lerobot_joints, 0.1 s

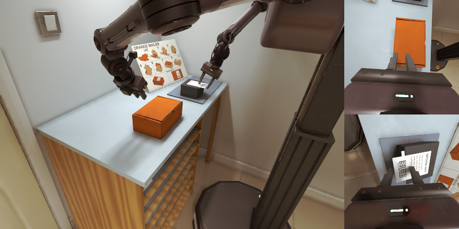R joints 75 66 -121 113 -31 -34 32, 406 -276 91, 34 0 -94, 94 0 34, 48. L joints 70 53 -92 80 -52 25 30, 520 196 173, 1 -61 -79, -100 -3 1, 22. Torso joints 860. Base. Camera 81 774 513, 39 -77 -51, -88 -47 4
{"right_j1.pos": 75.0, "right_j2.pos": 65.6, "right_j3.pos": -121.5, "right_j4.pos": 113.1, "right_j5.pos": -30.8, "right_j6.pos": -34.3, "right_j7.pos": 32.5, "right_grip.pos": 44, "left_j1.pos": 69.8, "left_j2.pos": 53.1, "left_j3.pos": -92.4, "left_j4.pos": 79.6, "left_j5.pos": -51.8, "left_j6.pos": 25.3, "left_j7.pos": 29.8, "left_grip.pos": 20, "t1.pos": 860.4, "forward.pos": 0.0, "left.pos": 0.0, "turn_left.pos": 0.0}

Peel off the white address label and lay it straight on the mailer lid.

{"right_j1.pos": 75.1, "right_j2.pos": 65.6, "right_j3.pos": -121.3, "right_j4.pos": 113.0, "right_j5.pos": -31.0, "right_j6.pos": -34.1, "right_j7.pos": 32.6, "right_grip.pos": 44, "left_j1.pos": 69.8, "left_j2.pos": 53.0, "left_j3.pos": -92.4, "left_j4.pos": 79.6, "left_j5.pos": -51.8, "left_j6.pos": 25.3, "left_j7.pos": 29.8, "left_grip.pos": 20, "t1.pos": 860.4, "forward.pos": 0.0, "left.pos": 0.1, "turn_left.pos": 0.0}
